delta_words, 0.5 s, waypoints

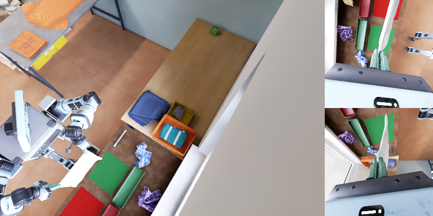R -675 1275 35, 45 85 28, -80 24 54, 3. L -535 1275 240, 3 93 -37, -81 24 53, 4. Base. Camera 1725, -3 92 39, 100 3 0

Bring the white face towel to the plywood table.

R left 1 near 1 tipaway 0 close 1 L right 0 cw 1 close 4 B505586500
